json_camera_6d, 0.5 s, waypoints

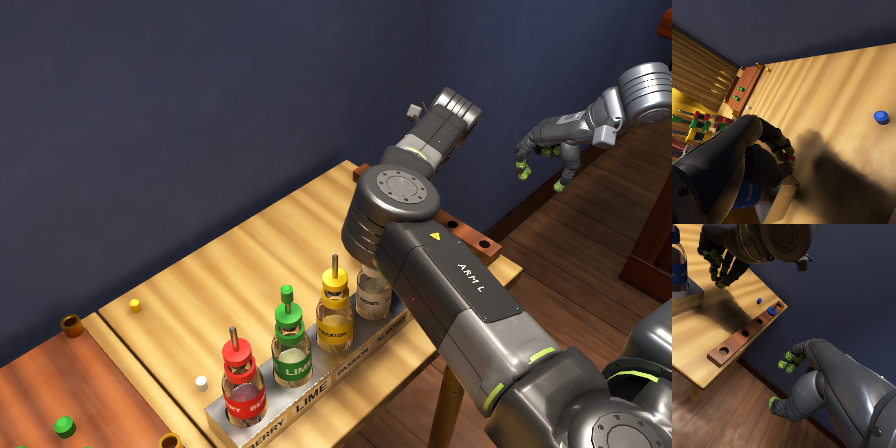R 354 -79 1035, 0 73 69, -79 -42 44, 45, tips 15 17 124, 23 76 125, 6 77 126, -10 40 66, -21 39 59. L 84 15 1015, 5 85 53, 95 -20 23, 5, tips 15 -36 124, 24 -56 125, 5 -56 125, -10 -40 63, -21 -40 56. Base. Camera 775, 0 -73 -69
{"right": {"position": [0.354, -0.079, 1.035], "rotation": [-0.608, 0.542, -0.580, -0.794, -0.420, 0.441], "gripper": 0.045, "thumb": [0.015, 0.017, 0.124], "index": [0.023, 0.076, 0.125], "middle": [0.006, 0.077, 0.126], "ring": [-0.010, 0.040, 0.066], "little": [-0.021, 0.039, 0.059]}, "left": {"position": [0.084, 0.015, 1.015], "rotation": [-0.298, -0.493, 0.818, 0.953, -0.200, 0.226], "gripper": 0.005, "thumb": [0.015, -0.036, 0.124], "index": [0.024, -0.056, 0.125], "middle": [0.005, -0.056, 0.125], "ring": [-0.010, -0.040, 0.063], "little": [-0.021, -0.040, 0.056]}, "base": [0.000, 0.000, 0.000]}

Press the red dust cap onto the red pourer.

{"right": {"position": [0.354, -0.079, 1.035], "rotation": [-0.609, 0.543, -0.579, -0.794, -0.420, 0.441], "gripper": 0.045, "thumb": [0.015, 0.016, 0.124], "index": [0.023, 0.076, 0.125], "middle": [0.006, 0.077, 0.125], "ring": [-0.010, 0.040, 0.066], "little": [-0.022, 0.039, 0.059]}, "left": {"position": [0.002, 0.012, 0.923], "rotation": [-0.076, -0.532, 0.843, 0.997, -0.034, 0.069], "gripper": 0.000, "thumb": [0.017, -0.052, 0.118], "index": [0.022, -0.047, 0.122], "middle": [0.005, -0.048, 0.122], "ring": [-0.010, -0.040, 0.058], "little": [-0.021, -0.040, 0.053]}, "base": [0.000, 0.000, 0.000]}
